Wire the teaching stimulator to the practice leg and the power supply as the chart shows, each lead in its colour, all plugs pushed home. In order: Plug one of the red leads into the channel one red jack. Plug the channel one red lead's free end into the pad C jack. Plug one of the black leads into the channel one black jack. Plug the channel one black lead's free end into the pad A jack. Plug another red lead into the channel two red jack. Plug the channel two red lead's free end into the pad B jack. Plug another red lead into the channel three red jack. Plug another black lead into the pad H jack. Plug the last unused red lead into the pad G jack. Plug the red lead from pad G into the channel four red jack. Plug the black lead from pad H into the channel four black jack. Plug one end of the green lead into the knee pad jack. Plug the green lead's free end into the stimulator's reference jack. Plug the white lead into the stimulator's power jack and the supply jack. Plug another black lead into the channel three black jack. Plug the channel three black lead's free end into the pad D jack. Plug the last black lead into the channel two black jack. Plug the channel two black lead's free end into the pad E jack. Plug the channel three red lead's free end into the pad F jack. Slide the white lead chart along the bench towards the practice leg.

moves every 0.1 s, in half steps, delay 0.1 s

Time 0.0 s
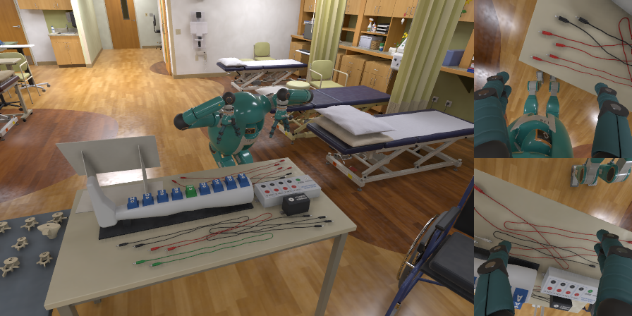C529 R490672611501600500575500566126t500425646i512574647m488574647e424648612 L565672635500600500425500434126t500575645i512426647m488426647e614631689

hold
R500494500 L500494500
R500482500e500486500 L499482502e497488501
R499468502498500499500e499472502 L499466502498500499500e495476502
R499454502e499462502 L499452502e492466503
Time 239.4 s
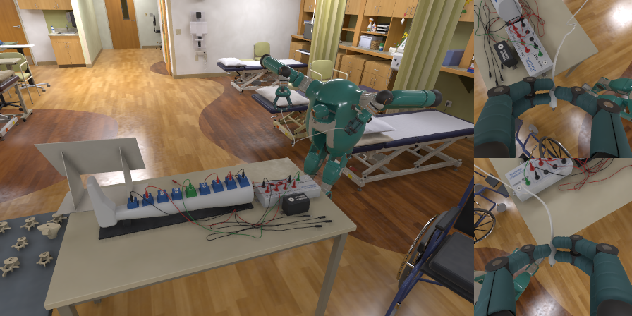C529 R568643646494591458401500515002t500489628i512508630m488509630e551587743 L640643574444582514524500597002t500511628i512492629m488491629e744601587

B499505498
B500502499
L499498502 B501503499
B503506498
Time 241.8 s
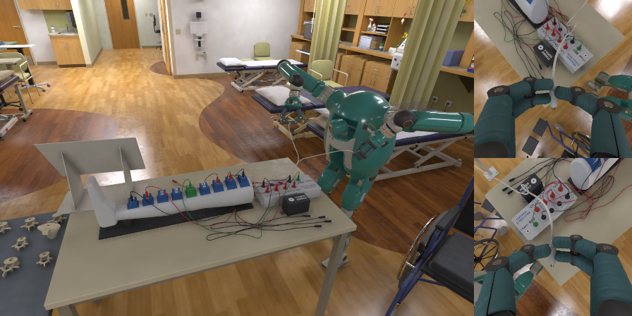C529 R572643593486591460406500534002t500489628i512508630m488509630e575587691 L628643508448582524543500590002t500511628i512492629m488491629e733601500

B515528488
B514526488
B512523490
B510520492
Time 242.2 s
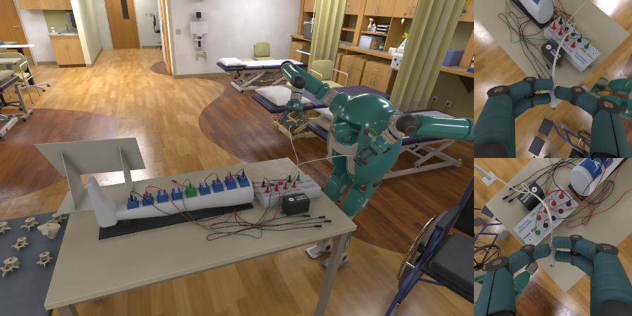C529 R571643585485591461407500537002t500489628i512508630m488509630e577587684 L625643498449582526546500589002t500511628i512492629m488491629e730601488

B509517493
B507514494
B505510496
B503506497
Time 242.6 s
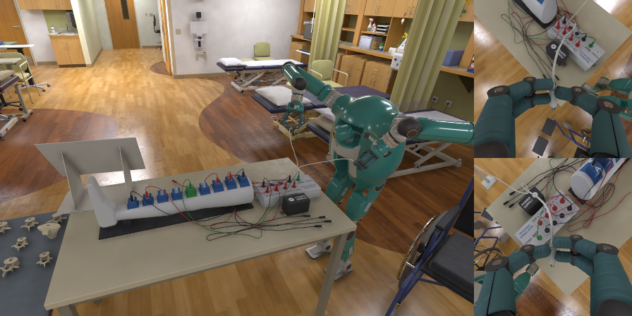C529 R571643579484591461408500539002t500489628i512508630m488509630e579587677 L623643491449582527547500588002t500511628i512492629m488491629e727601478

hold
hold
hold
hold
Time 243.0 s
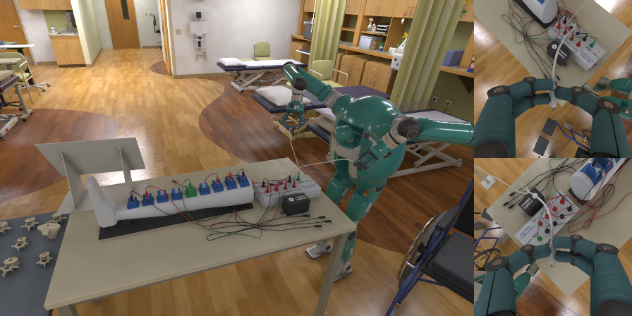C529 R571643579484591461408500540002t500489628i512508630m488509630e579587676 L622643491449582527548500588002t500511628i512492629m488491629e727601476

hold
hold
hold
hold
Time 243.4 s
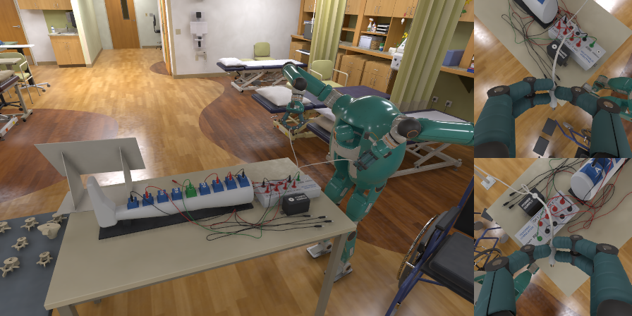C529 R571643579484591461408500540002t500489628i512508630m488509630e579587676 L622643490449582527548500588002t500511628i512492629m488491629e727601476

hold
R511516494495490502500 L506506507498508499500
R523536488489480506500 L509514515495518498500
R534554487480472506500 L511520520493522497500
R542564483471466507500 L513522525493524497500
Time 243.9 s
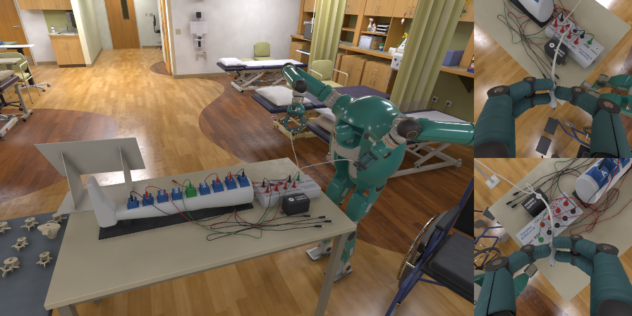C529 R573647577485589456405500533002t500489628i512508630m488509630e578589677 L623644492452583529553501585002t500511628i512492629m488491629e726601476

R547572483463464504500t500517488i500486492m500485491 L513522525491526496500
R547574483458464501500 L511522525491526496500
R543570486451468496500e494572539 L510524526491526496500
R539566491446474489500 L508524526492526494500
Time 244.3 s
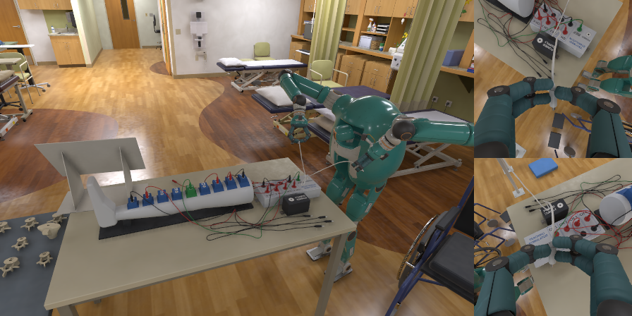C529 R583662573497574433400502506002t500489628i512507630m488509630e576602685 L626649497460586532568505573002t500511628i512492629m488491629e725602476

R531560498444480482500 L508524527492526494500
R526554500444484478500 L505526528492526494500
R523550503442488477500 L502528529492524494500
R523550503442490479500 L502530529492522492500
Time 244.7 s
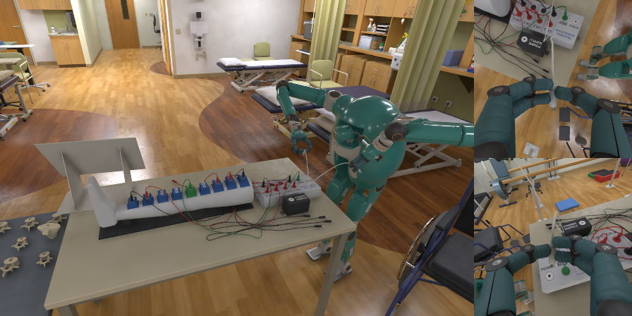C529 R591674571517541410402512487002t500489629i512507630m488509630e575621692 L628655503470589533582506557002t500511628i512492629m488491629e720602474

R525556507442496488500 L500536530492518492500
R527562508447502501500 L495540531492512492500
R523566508468514519500 L493544530495502491500
R515566506489522530500 L491542526497492492500
